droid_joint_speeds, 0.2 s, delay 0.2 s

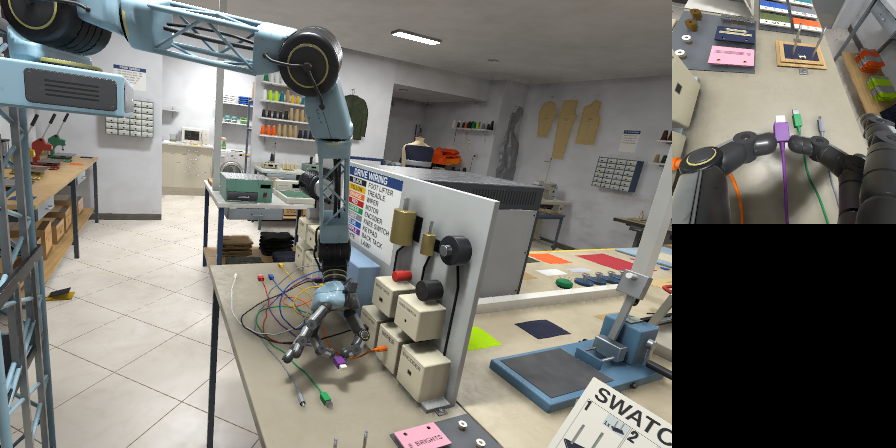R joints 28 89 20 86 83 -64 69, 603 -310 70, -19 -68 -71, -98 13 14, 12, tips 0 -21 159, 30 105 171, 0 15 161, -30 108 170. Torso joints 946. Base. Camera 230 -982 565, 43 87 -24, 90 -41 11

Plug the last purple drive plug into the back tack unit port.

[-0.03, -0.26, -0.11, 0.48, -0.62, 0.12, 0.08, 1.00, 0.000, 0.005, -0.005, 0.000, -0.006, 0.004, 0.000, -0.005, -0.010, 0.000, 0.000, 0.000, 0.004, 0.000, 0.000, 0.00]
